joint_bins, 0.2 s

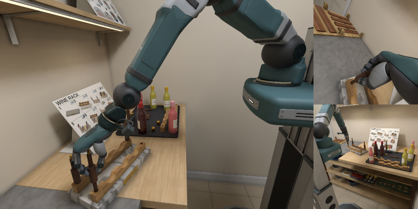R joints -33 52 92 -4 2, 599 364 143, 2 4 -100, 86 52 4, 15, tips 15 33 124, 21 62 125, 5 63 125. Torso joints 772. Base. Camera 306 652 462, 28 -90 -34, -96 -28 -4

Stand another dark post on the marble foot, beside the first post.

128 133 124 128 128 0 128 128 128 128 128 128 128 128 128 128 128 128 128
